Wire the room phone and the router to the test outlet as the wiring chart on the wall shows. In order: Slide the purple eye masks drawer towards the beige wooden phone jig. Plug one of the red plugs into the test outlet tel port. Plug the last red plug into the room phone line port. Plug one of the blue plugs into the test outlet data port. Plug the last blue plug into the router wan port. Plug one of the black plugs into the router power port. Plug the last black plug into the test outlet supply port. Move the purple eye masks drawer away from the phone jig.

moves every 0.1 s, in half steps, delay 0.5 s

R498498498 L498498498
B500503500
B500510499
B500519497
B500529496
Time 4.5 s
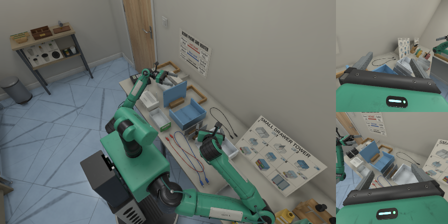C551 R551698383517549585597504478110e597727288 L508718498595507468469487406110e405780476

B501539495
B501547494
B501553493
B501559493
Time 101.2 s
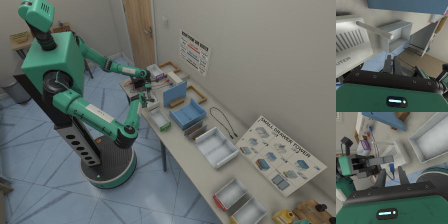C551 R451760490514572568518566427034e443691364 L458767493517565426523425439007e362735569

R498498498
R498498498500500502466
hold
hold
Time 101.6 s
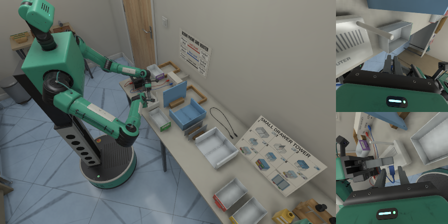C551 R451765494514572568518566427034e444694369 L458767493517565426523425439007e362735569

R498500500
hold
L498498498500500502500
hold
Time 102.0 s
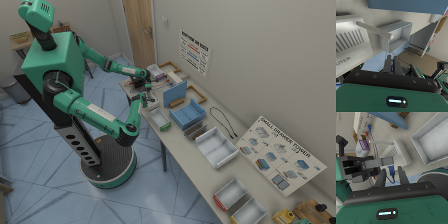C551 R451765494513572568518566427024e444694369 L458766493517565426523425439007e362735569

hold
R498498500500500498500
hold
hold
L498498500500500500521
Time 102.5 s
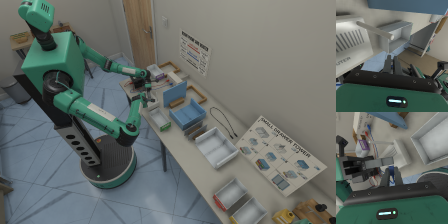C551 R451765494513572568517566427013e444694369 L458767493517566426523425438007e362735569

hold
hold
hold
L498496502500500500486
L500484504
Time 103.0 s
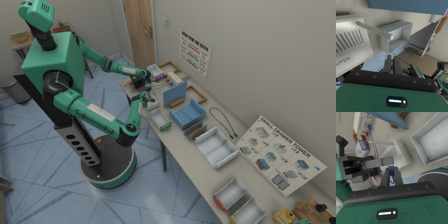C551 R451765494514572568517566427013e444694369 L458767493517565426523425438007e362735569

R496500500 L503468510500500498500
R486502499498500498500 L511442521502504494500
R472510498492498495500 L518416533505510486500
R456518505485492487500e504512526 L521418553514520475500
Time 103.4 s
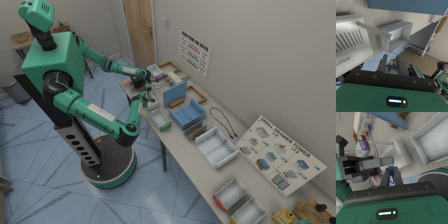C551 R451765494514572568518566427013e444694369 L458767493517565426523425438028e363735569

R447524511475486478500 L517440573520530467500
R441532516468482474500 L515476585523536461500e510466539
R437536518462480471500 L514514589523538459500e496476532
R439540518458480471500 L513546585522536463500e492484526
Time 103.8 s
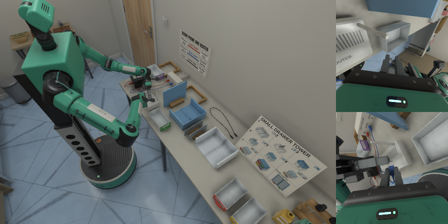C551 R451765494515572568518565426014e443695368 L459760496517566427521425437013e364733572

R445544518458480475500 L511566579522534467500e491490517
R455550519459480481500 L508582565520528473500e492500505
R465554520463484486500 L505586550515522479500e494506496
R477552517472490492500 L502580530511516487500
